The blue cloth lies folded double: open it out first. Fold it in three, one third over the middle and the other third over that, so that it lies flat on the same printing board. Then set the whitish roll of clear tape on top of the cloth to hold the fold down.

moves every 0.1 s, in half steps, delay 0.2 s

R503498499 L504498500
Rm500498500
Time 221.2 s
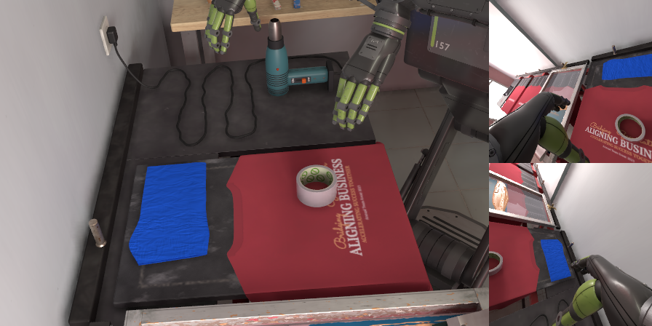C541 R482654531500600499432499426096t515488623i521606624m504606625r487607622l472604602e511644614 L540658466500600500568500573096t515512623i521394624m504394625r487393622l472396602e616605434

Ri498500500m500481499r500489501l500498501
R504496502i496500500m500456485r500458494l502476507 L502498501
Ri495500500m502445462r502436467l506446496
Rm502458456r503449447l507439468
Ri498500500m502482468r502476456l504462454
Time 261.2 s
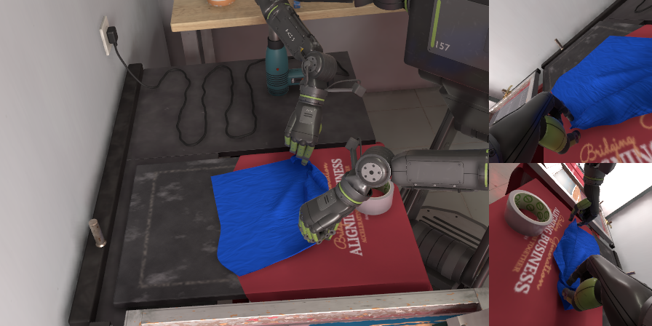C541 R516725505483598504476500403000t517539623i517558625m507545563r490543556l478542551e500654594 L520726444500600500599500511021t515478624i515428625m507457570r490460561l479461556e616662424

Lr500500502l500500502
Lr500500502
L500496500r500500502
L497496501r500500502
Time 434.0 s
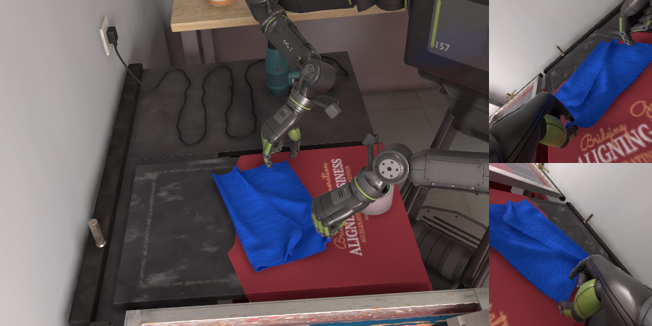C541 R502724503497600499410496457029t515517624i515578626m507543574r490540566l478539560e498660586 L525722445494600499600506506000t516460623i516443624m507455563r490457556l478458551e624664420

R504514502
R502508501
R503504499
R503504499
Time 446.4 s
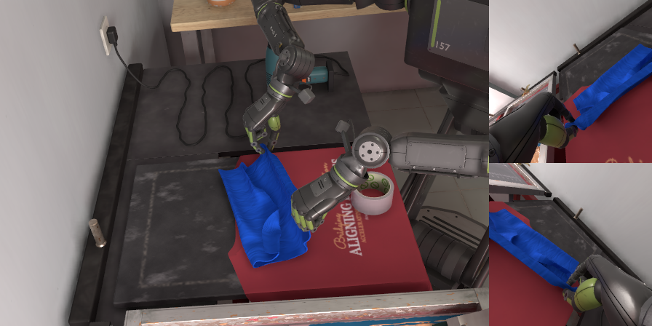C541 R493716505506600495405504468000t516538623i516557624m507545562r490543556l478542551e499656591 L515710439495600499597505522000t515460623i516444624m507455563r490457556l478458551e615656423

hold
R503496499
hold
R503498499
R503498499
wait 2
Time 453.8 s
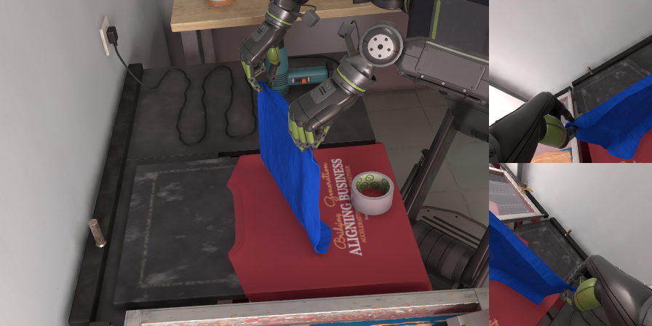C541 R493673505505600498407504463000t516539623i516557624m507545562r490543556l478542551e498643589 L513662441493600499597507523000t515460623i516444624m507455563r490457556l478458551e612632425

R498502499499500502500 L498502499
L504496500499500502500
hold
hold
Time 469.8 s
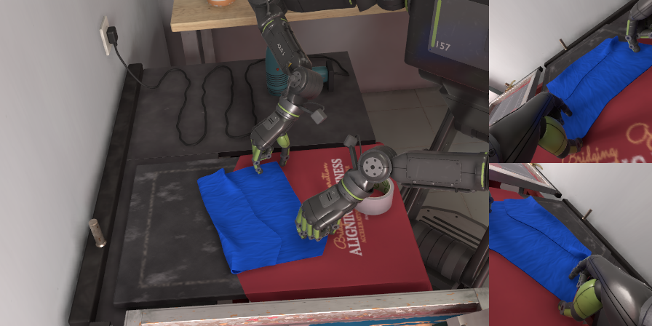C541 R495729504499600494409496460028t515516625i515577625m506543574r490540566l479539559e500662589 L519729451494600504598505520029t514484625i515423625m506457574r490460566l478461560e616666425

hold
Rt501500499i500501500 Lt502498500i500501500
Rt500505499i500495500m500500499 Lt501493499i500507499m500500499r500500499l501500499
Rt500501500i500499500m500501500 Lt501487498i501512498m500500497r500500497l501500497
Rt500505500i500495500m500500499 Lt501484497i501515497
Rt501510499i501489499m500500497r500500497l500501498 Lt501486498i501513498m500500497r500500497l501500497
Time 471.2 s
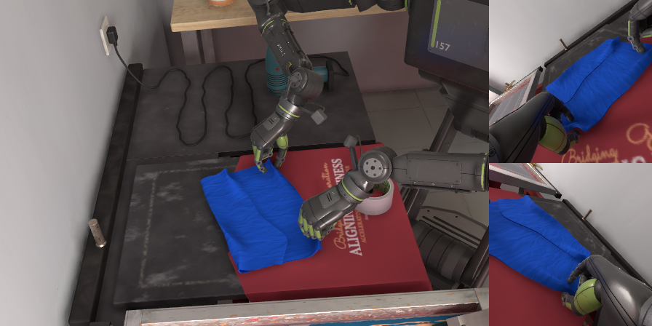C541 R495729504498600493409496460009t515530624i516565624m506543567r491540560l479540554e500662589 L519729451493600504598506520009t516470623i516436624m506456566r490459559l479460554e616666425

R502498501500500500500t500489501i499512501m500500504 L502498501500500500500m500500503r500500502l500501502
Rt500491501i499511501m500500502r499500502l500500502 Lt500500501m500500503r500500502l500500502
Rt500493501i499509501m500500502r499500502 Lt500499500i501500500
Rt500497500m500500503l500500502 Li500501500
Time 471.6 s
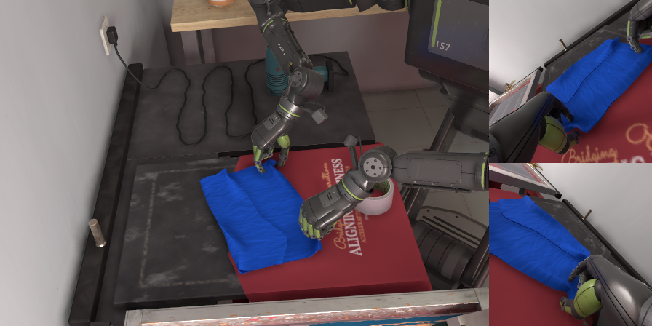C541 R495729504498600493409495460023t515520624i515574625m506543571r490540564l479539558e500662590 L519729451493600504598506520010t515472624i515436625m506456569r490459562l479461556e616666425

L503500499
Ri500502500 Lm500500501
Lr500500501
Ri500501500
Li500499500m500500501l501500501
Rt500503500i500497500 Lt500499500i500501500
Rt500504500i500495500 L503502499t501495499i501505499
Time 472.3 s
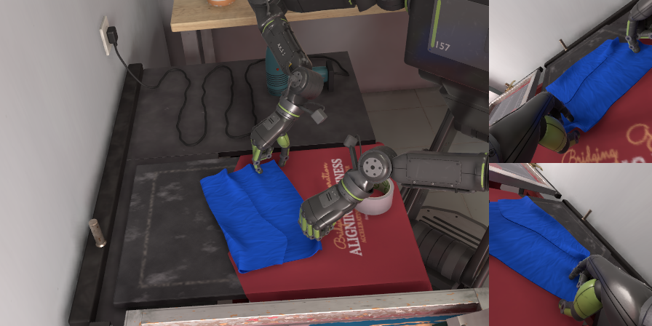C541 R495729504498600493409495460026t515519624i515576625m506543574r490540566l478539560e500662590 L519729451493600504598506520009t515470624i515437625m507457572r490459564l479460558e616666425

Rt500504500i500495500 Lt501490498i502510498m500500497r500500497l500500498
Rt500501500i500497500 Lt501488497i502512497
Rt500505499i501494499l500500499 L504504500t500490497i501511496m500500497l500500498
R504502500t501511498i502488498m500500497r500500497l501501498 Lt500493498i501509497m500500497r500500497l500499498
Rt501514497i502485497l501501497 Lt500493498m500500497l501499498
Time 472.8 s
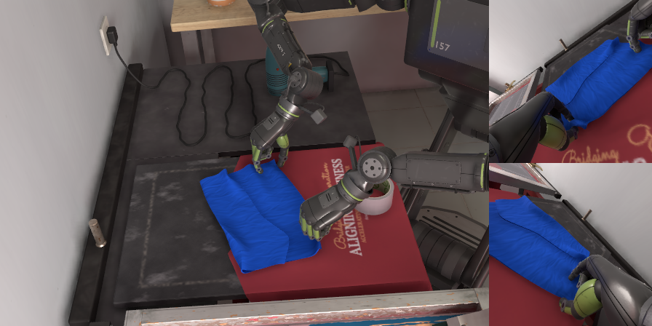C541 R495729504498600493409495460022t515522624i515574626m506543574r490540566l478539560e500662590 L519729451493600504598506520000t516462622i516442624m507457569r490459561l479460556e616666425

R504502500t501512497i501487497m500500497r500500497 L504504500m500500497r500500497l500499498
Rt500507499m500500497r500500497l501500498 Lm500500497r499499497l500499498
R504502502t500500501i500497500m500500497r500500497l501500498 Lt500495499i501507498l500500498
R502502501t499497502i499501501m500500497l500500498 Lt500497500i501505499m500499498l500499498
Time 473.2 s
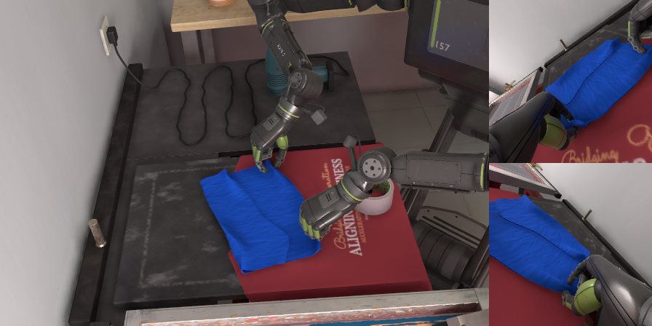C541 R495730503498600493409495460001t516536621i516561623m506543570r490540562l479540556e500663589 L519729451493600504598506520000t516462622i516442624m507457565r490459558l479459553e616666425

R502502501t499496502m500500497r500501497l500500498 Lt499498500i500504499r500499499
Ri499502501m500501498r500501498l500501498 Lt500499500i500503500
R502504501t500497501m500501500r500502499l500501499 Lt499500500i500502500m500500501r500500501l501501501
Ri500503502m500501502r500501501l500500501 Lt500499500m500500503r500501503l501501502
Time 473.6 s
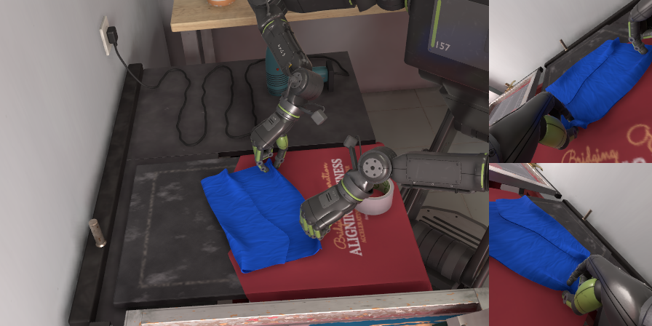C541 R495730503498600493409495460002t515535623i516560623m506544566r490541559l479540553e500663589 L519729451493600504598506520000t516463623i516442625m507456563r490458556l478458551e616666425

Rt500496501m500500502r500500502 Lt500494498i501507498
Rt499497501i499502502m500500508r500499507l501499506 Lt501489496i502512496m500500501r500499500
Rt500501500i500501500m500500506r500499506 Lm500499498l500500499
R504504502t500508499i500496499m500500502r500500502l501500502 Lr500499498
R504502502t500500501i500502501m500500501r500500501l500500501 Lr500499498l500499498
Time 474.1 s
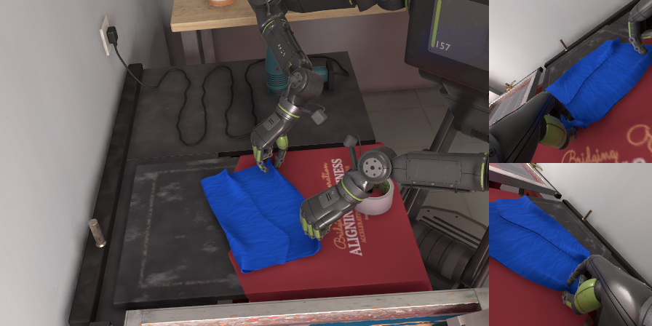C541 R495729503498600493409495460003t516533623i516560624m506544569r490541562l478540556e500663589 L519729451493600504598506520000t516462623i516443625m507456566r490458559l479459553e616666425

Rt500504499i500497500m500500499r500500499l500500499 Lm500500499
Rt500498501i500503501m500500502r500500501l500500501
R504504502t500505499i500497499m499500500r500500499l500500499 L506504501
Rt501509497i501492497m500500497r500500497l500500498
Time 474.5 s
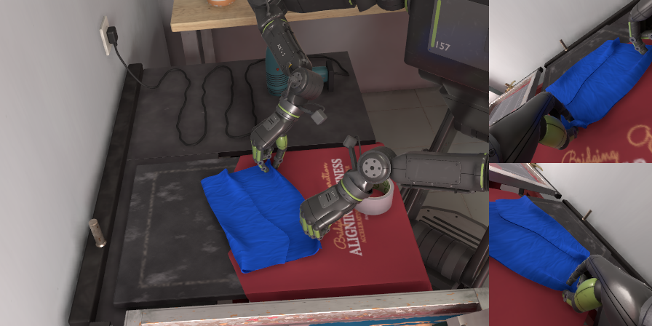C541 R495729503498600493409495460000t515537623i516559624m507544573r490540565l479539559e500663589 L519729451493600504598506520000t516463623i516443625m507455564r490457556l478458551e616666425

Rt501511496i501490497l501500497
R504502502t501509497m500500497r500500497
Rm500500497r500500497l501501498
Rm500500497l500500498
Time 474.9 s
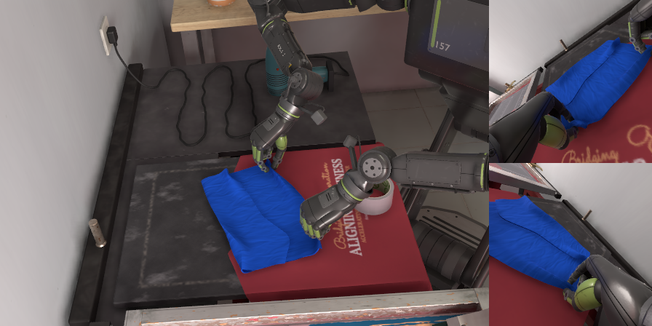C541 R495729503498600493409495460000t516539623i516558624m506544571r490540563l479539557e500663589 L519729451493600504598506520000t516463623i516443625m507455563r490457556l478458551e616666425

Rt501510497i502491497m500500497r500500497l500500498
Rm500500497l500500498
Rm500500497r500501497l500501498
Rm500500497l500501498
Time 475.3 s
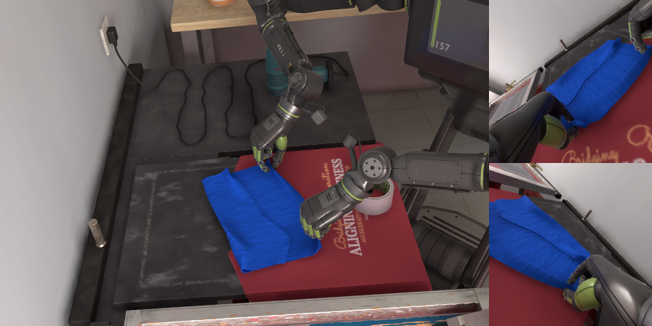C541 R495729503498600493409495460000t516540623i516558624m506544567r490540559l479540554e500663590 L519729451493600504598506520000t516462623i516443625m507455563r490457556l478458551e616666425

Ri501490497
Rm500501498r499501499l500501499
Rl500501499
Rt501510496r499502499
Rt501511496
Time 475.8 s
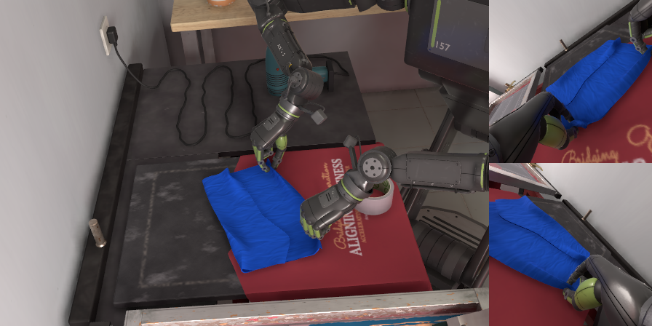C541 R495729503498600493409495460000t516540623i516557624m507545563r490543556l478542551e500663589 L519729451493600504598506520000t516462623i516443625m507455563r490457556l478458551e616666425

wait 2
R500492500502500496500 L503492499501498494500
R498482499503498495500 L499480497502498490500
R494474499502498496500 L495470497502498492500t501489497
R492470498501498498500 L492468498
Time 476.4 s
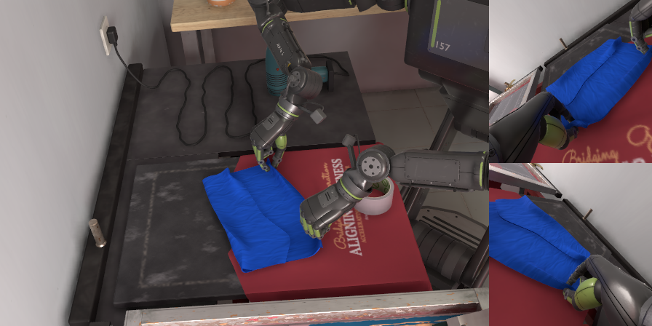C541 R495729503500600494409497459000t516540623i516557624m507545563r490543556l478542551e500662590 L519728451496600504598503521000t516463623i516444625m507455563r490457556l478458551e615666425

R492474498501500498500 L491470496502498496500i502511496
R493478497501500498500 L491474496t501488496i502512496
R496486498 L496482498
L500492500
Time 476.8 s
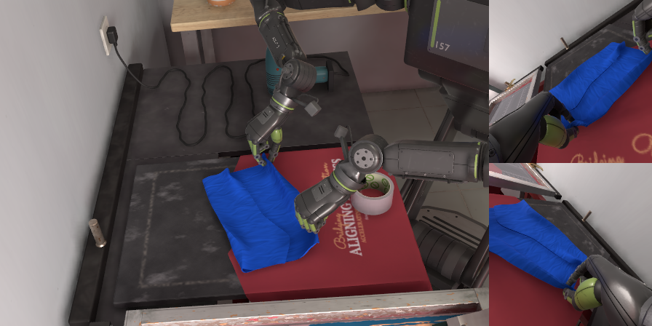C541 R493723503502600495409500458000t516540623i516557624m507545563r490543556l478542551e499659591 L516722450500600506597499522000t516462624i516443625m507455563r490457556l478458551e612660426

hold
Lt501487496
hold
Li502513495
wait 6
R488488497 L492486494
R475480493 L480472491499498502500
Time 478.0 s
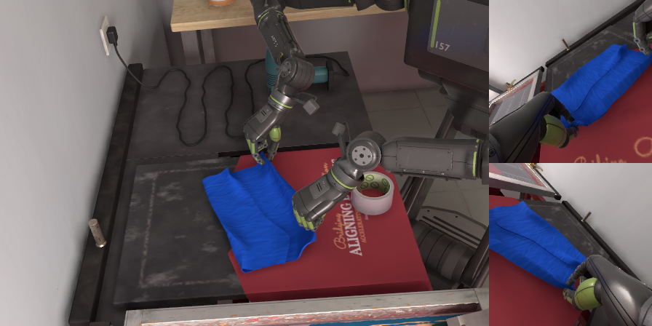C541 R493722503502600495409500458000t516540623i516557624m507545563r490543556l478542551e499659591 L516721450500600506597499522000t516462624i516444625m507455563r490457556l478458551e612660426

R470478493501500498500 L472468489
R470482493 L468472488497498501500
R471484491500502500500 L464476488499498502500
R471488491500502500500 L462480487498498504500
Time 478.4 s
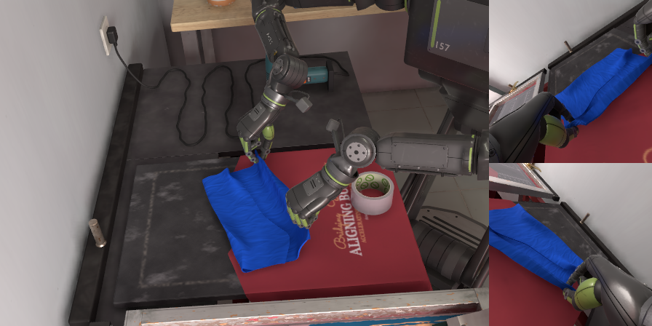C541 R487719502503600496409501458000t516540623i516557624m507545563r490543556l478542551e499658591 L511716448499600505597500523000t516462624i516444625m507455563r490457556l478458551e607657428

R471494491501502498500 L461486484498498504500
R473498492 L460494486498498504500
R473502492499500497500 L460504486497498505500
R475504493 L462512487499500506500
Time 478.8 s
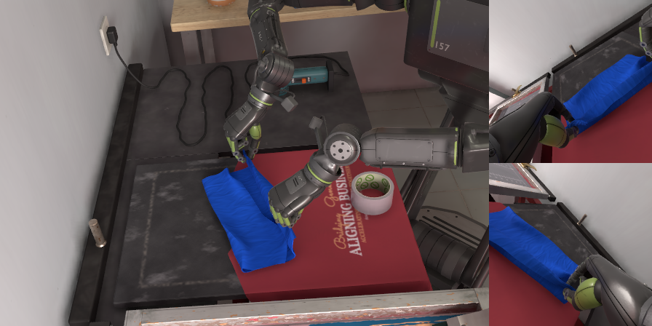C541 R480718500504600496409502460000t516540623i516557624m507545563r490543556l478542551e498658589 L502713445497600504597502525000t516462624i516444625m507455563r490457556l478458551e601656433

R477508494 L466518487499500506500
R479512493501502498500 L468524488
R483516494 L471528491498500504500
R485518495501500498500 L477532494498500504500
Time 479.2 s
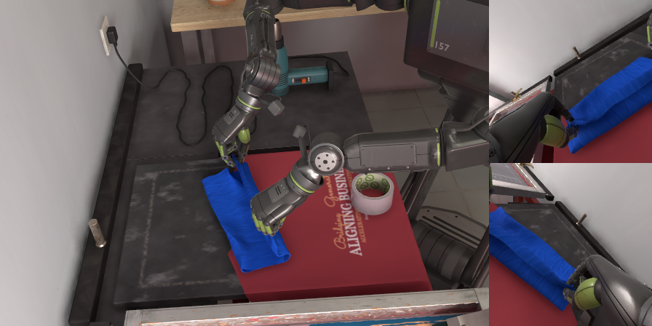C541 R475719498506600496409503459000t516540623i516557624m507545563r490543556l478542551e498658588 L494716442494600504597505525000t516462624i516443625m507455563r490457556l478458551e596659438

R490520498 L486532496497500505500
R496518500e498498495 L495526497
R500510500e498498495 L501514498498500504500
hold
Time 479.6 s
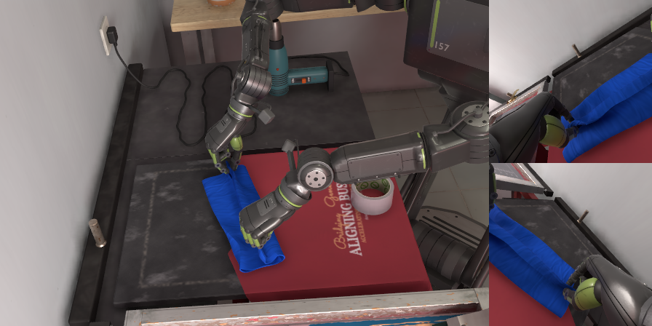C541 R471725497508600497409506460000t516540623i516557624m507545563r490543556l478542551e498659585 L487724441491600503597508525000t516462624i516443625m507455563r490457556l478458551e591664447

hold
hold
hold
hold
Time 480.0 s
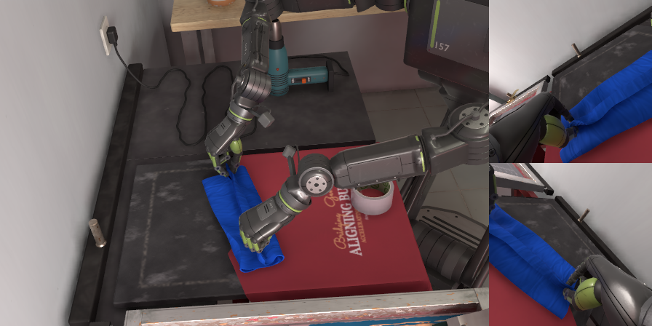C541 R470725497507600496409505460000t516540623i516557624m507545563r490543556l478542551e498659585 L487725440490599502596509525000t516462624i516443625m507455563r490457556l478458551e591665447

hold
R499496497497500501500t501508497i501492497m500500501 L502496501501498503500t501490496i502511496
R496494494496500505500t500497500i500502500m500499505r500500503l500500502 L497494501500498504500t500501499i500500499m500500502r500501502l501502502
R495496496497500505500t500483501i499514501m500499509r501497505l501497505 L498496499497500505500t499515500i499486500m499501508r500502506l501502506
R499496497497500505500t500478501i499519501m500499506r500498509l501498507 L500496500499500506500t499520501i499481501m499501509r500502508l501502507
R501496498497502505500t500481501i499517501l501498506 L502494501499500506500t499520501i499482501
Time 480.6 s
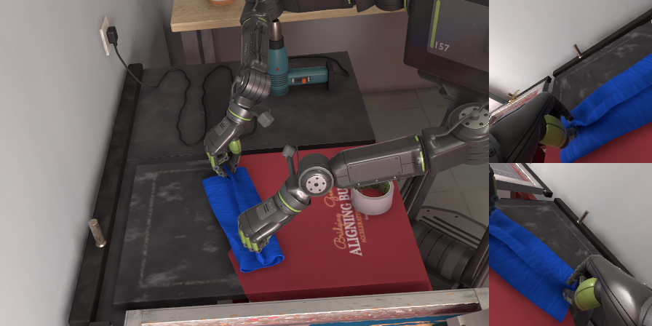C541 R470725496506600495409503460000t515538623i516558624m507544565r490543557l478542552e498659585 L486725440488599502596511526000t516463623i516442625m507455564r490458557l479459552e591665448

R501496498497500505500i499508500m500500502r500500504 L502494501497500505500t500510500i500491500m500501504r500501504l500501503
R499496497497500505500i500502500m500500504r500500502l500500502 L500494500499500506500m500500502r500500502
R498496499497500505500t500499500 L500496500499500506500m500500502r500500502l500500501
R499496497497500505500 L500496500497498505500
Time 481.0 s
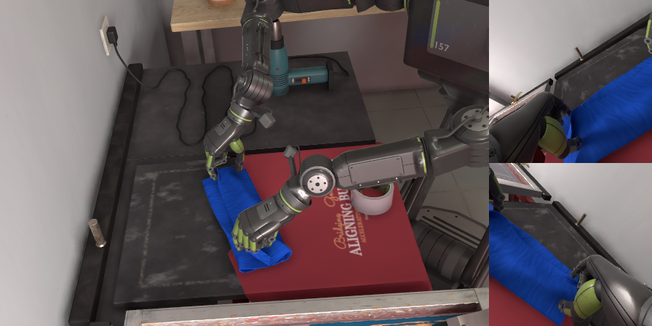C541 R468725496501600493408498460028t515517624i515576625m507544572r490540565l479539559e498660585 L485724440483599501595516525027t515483624i515424625m506457573r490460565l479461559e592665446

R498496499497500505500 L498496499497500505500
R499496497497500505500 L498494499499500506500
R499496497497500505500 L500494500499500506500
R499496497497500505500 L500494500497500505500
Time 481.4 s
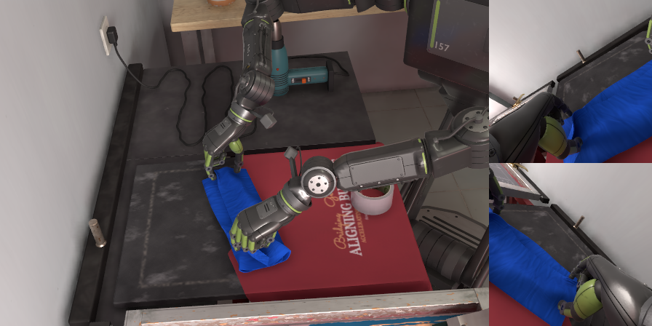C541 R467725495497600491408494460028t515517624i515576625m507544574r490540566l478539560e498660585 L484724440479598500595520526028t515483624i515423625m506456574r490459566l479461560e592666446

R498496499497500505500 L500496500497500505500
R500496500
hold
hold
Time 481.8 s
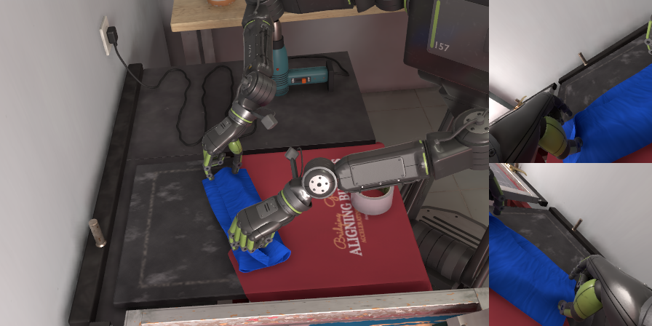C541 R466724495494599489409490460028t515517624i515576625m507544574r490540566l478539560e498661586 L483724440476597499594524525028t515483624i515423625m506456574r490459566l479461560e593666445

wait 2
R502490501501500503500 L501496494499500506500
R502484501 L495498487498500510500
R502482501 L494500484497500512500
R502482501 L493498486497500512500
R502480501 L496498485497498512500
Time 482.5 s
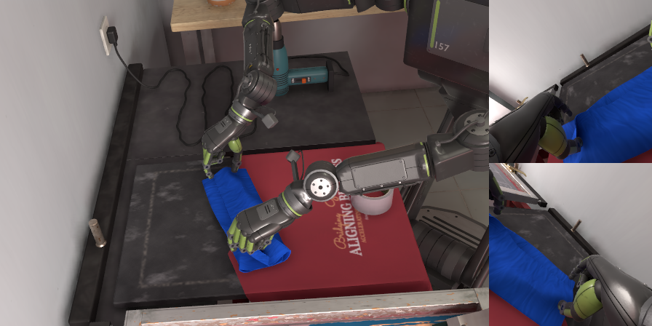C541 R466722495493599490409489460028t515517624i515576625m507544574r490540566l478539560e498660586 L482724437471596498593528525028t515483624i515423625m506456574r490459566l479461560e593667445

R504478502501500498500 L495498487499498513500
R505478504 L494496484497498512500
R506480505501500498500 L496494485497496512500
R509480504 L498496490498496510500
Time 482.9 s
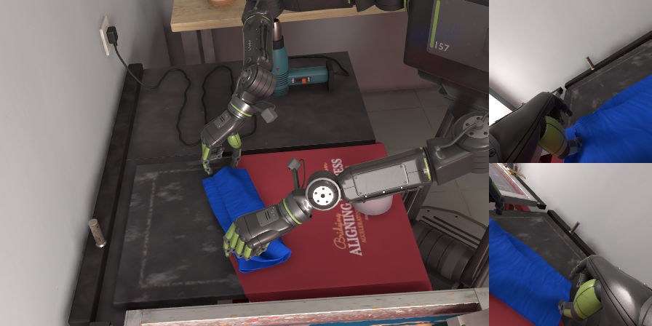C541 R466719495494599490409490460028t515517624i515576625m507544574r490540566l478539560e498659586 L480724434464593496590536525028t515483624i515423625m506456574r490459566l479461560e593669446

R510478502501500498500 L500496491498498508500
R512478503 L499492493497498507500
R514478504503500499500 L500488491497498507500t500499501
R521476507503500497500 L498478490498498504500
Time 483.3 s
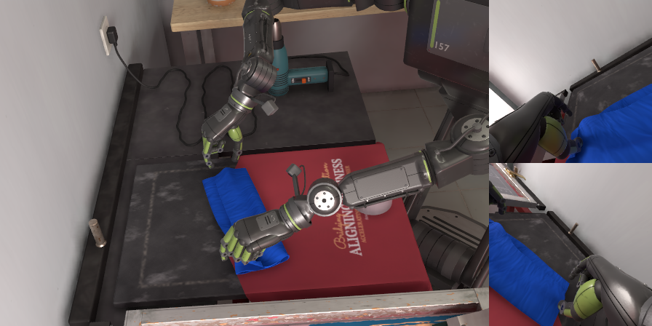C541 R468715496495599490409492460028t515517624i515576625m507544574r490540566l478539560e498658588 L478723431457590494586543526028t515483624i515423625m506456574r490459566l479461560e593671447

R528472506502500496500 L499464488500496500500
R532472508 L508452493502496496500
R536474508502500496500 L521448492503496493500
R536476503 L525450494504498491500t500500499
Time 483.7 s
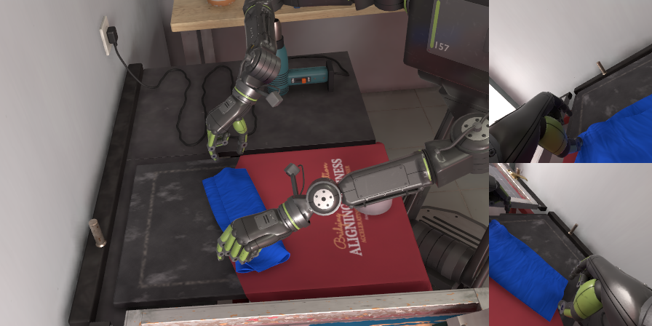C541 R472709498497600492408494460028t515517624i515576625m507544574r490540566l478539560e498655590 L476717429456589491585545528027t515482625i515423625m506456574r490459566l479461560e593668445

R530482501501500498500 L523458497502498490500
R519490502 L515474500502500492500
Lt500501500
L504498502500500500500
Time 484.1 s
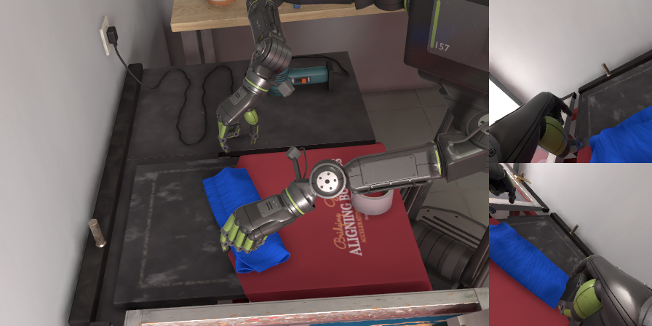C541 R479706498499600492408496460028t515517624i515576625m507544574r490540566l478539560e498655590 L480709428461592492587539531027t515482624i515423625m506456574r490459566l479461560e596662439

hold
R503496499
hold
hold
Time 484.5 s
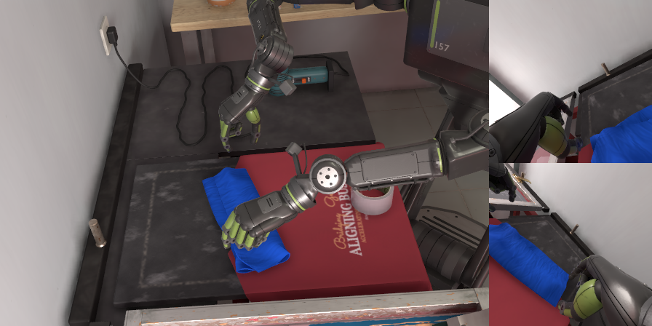C541 R479705499499600492408496460028t515517624i515576625m507544574r490540566l478539560e498655590 L481708428463593493587538531028t515483624i515423625m506456574r490459566l479461560e597662439

hold
R504498500
hold
R503496499
R503496499
hold
R507498499t500503500i500498500 L511490494500498500500
R516496499501498498500t500507499i500494499m500500499r500500499l501500499 L525478479499496497500
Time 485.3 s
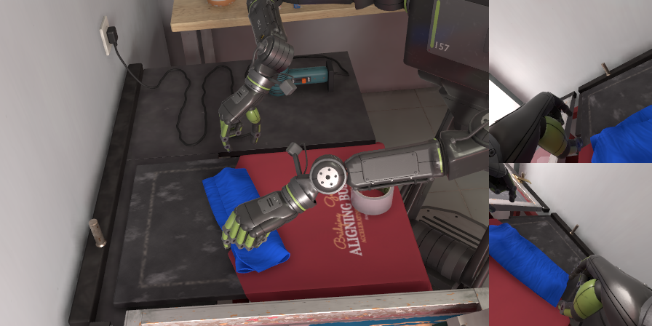C541 R479705498499600492408496460028t515517624i515576625m507544574r490540566l478539560e498655590 L481708428463592493587538531028t515483624i515423625m506456574r490459566l479461560e597662439

R524494496502496496500t500502500i500498500m499500500r500499500l501500500 L541464464498494495500
R527492495502496496500t500507499i501494499m500500499r500500499l500500499e497492492 L552456454499492493500
R531494495502496496500t500501500i500499500m500500501r500500501l500500501 L558454450500490491500
R535494492502496496500t500506499i500494499m500500499r500500499l500500499 L561456449500488491500
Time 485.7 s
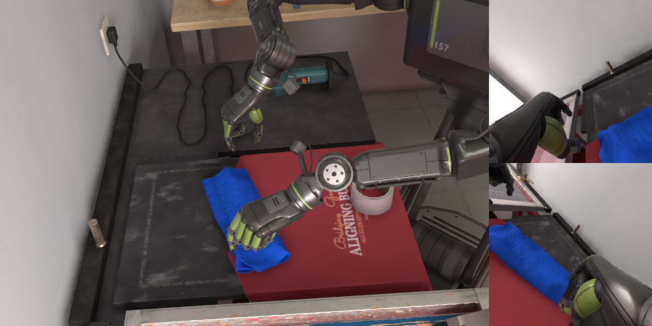C541 R483705498501600493409498459022t515521624i515573625m506544574r490540566l479539559e498654589 L487703422466593490587536533028t515483624i515423625m506456574r490459566l479461560e603657432

R550496483501494498500t500501500i500500501m500500501r500500501l501500500 L559460452500488491500
R570496473502490501500t500497501i500502501 L555464457502488490500
R584496466504488502500l500500501 L555468462504486491500
R586496462504488502500 L558470461505484494500
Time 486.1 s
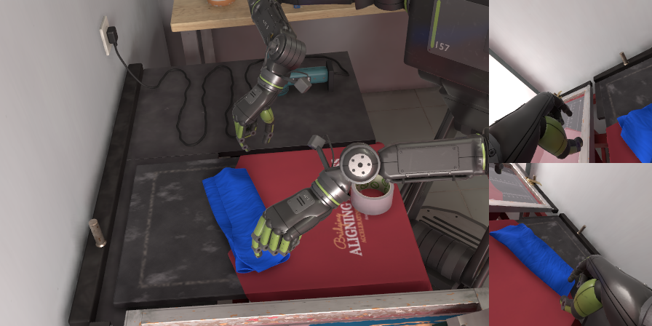C541 R492704495503600494411500455016t516525624i516569625m506543574r490540566l479539559e497655584 L500694411473595487586530541028t515483624i515423625m506456574r490459566l479461560e612650424

R585498460502490501500e491510428 L558472461505484494500e535488481
R585502460502488501500e497510421 L557474462504486491500
R582504461504488502500e501514417 L552478469504486491500
R584508461504488502500e504514414 L543480474505488494500
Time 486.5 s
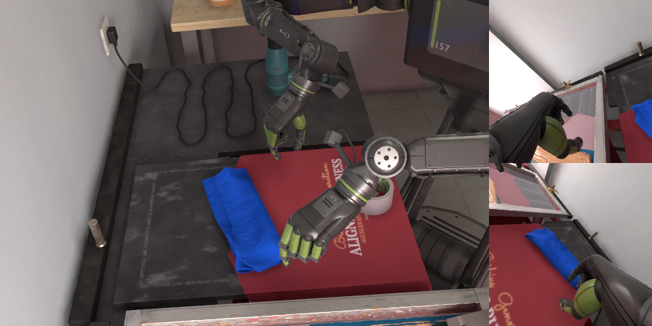C541 R508704487502600496415500448021t515521625i516572625m506544574r490540566l478539560e495657572 L510689403479597488583524551028t515483624i515423625m506456574r490459566l479461560e618647420

R582510461504486502500 L536484479504488495500
R579510462501486503500 L533486480503488495500
R573510465501488503500 L530488483502490496500
R564510470502490501500 L526490486503492497500
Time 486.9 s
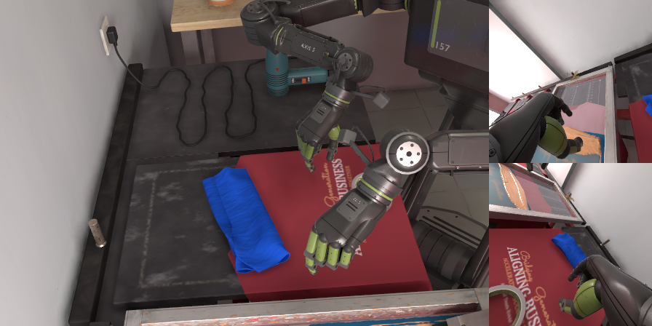C541 R528706477501600499421500439021t515521625i516572625m506544574r490540566l478539560e497661549 L521685396486598490578518560028t515483624i515423625m506456574r490459566l479461560e625644417

R551508475502492501500 L523492489503494497500
R540506481502492501500 L517492492501494498500
R527502488e509500476 L513494495501496498500
Re502496490
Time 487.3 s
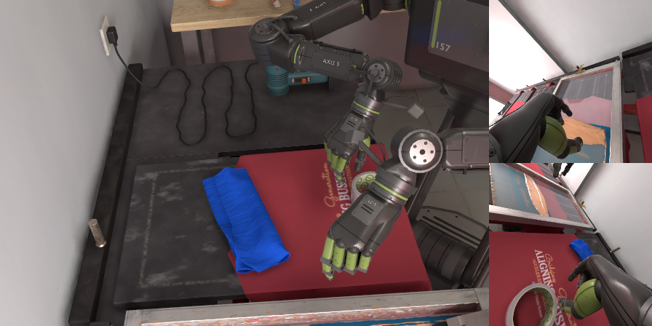C541 R540708471500600500425500434021t515521625i516572625m506544574r490540566l478539560e501664539 L526683393488599491575515565028t515483624i515423625m506456574r490459566l479461560e627643416

hold
hold
hold
hold
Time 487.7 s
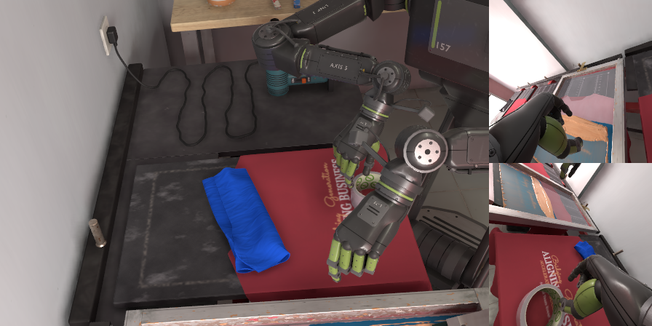C541 R544709470500600501426500432021t515521625i516572625m506544574r490540566l478539560e502664535 L527683392489599491574514566028t515483624i515423625m506456574r490459566l479461560e628642416

hold
R498500504 L498498504
hold
L501498503
hold
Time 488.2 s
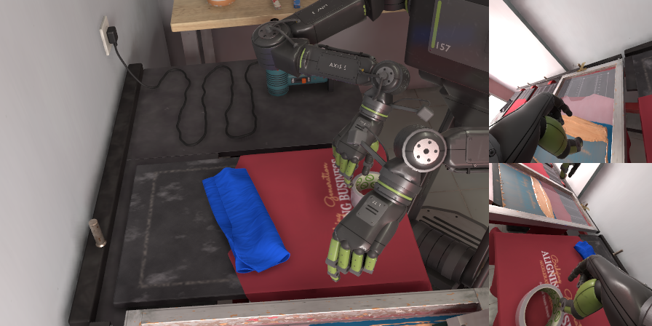C541 R543709470500600500426500432021t515521625i516572625m506544574r490540566l478539560e502664536 L527683392489599491574514566028t515483624i515423625m506456574r490459566l479461560e628642416

hold
R508520493
R511540485497500501500
R510550487
R508550493
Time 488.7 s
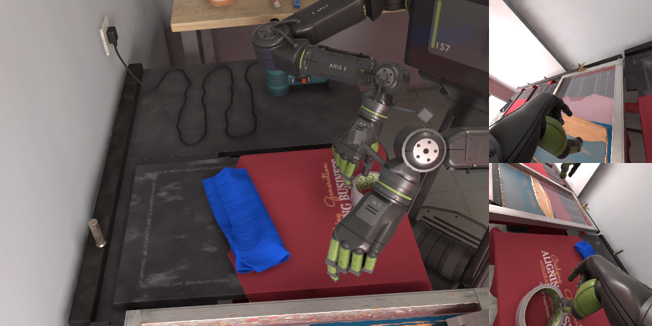C541 R544712469500600500426500432021t515521625i516572625m506544574r490540566l478539560e503667534 L527683392489599491574514566028t515483624i515423625m506456574r490459566l479461560e628642416

R505544498e506518501
R502532501
R501516503
hold
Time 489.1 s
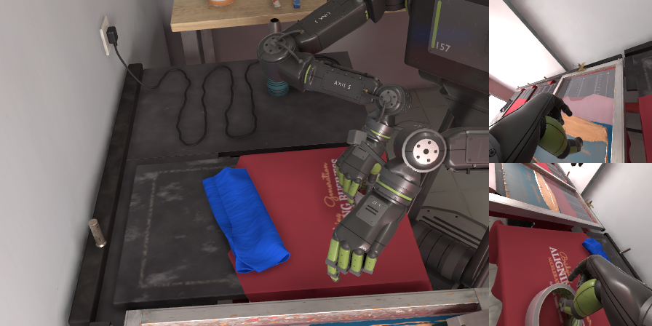C541 R545722467500600500426499432021t515521625i516572625m506544574r490540566l478539560e505671534 L527683392489599491574514566028t515483624i515423625m506456574r490459566l479461560e628642416

hold
Rt500507500i500495500
hold
hold
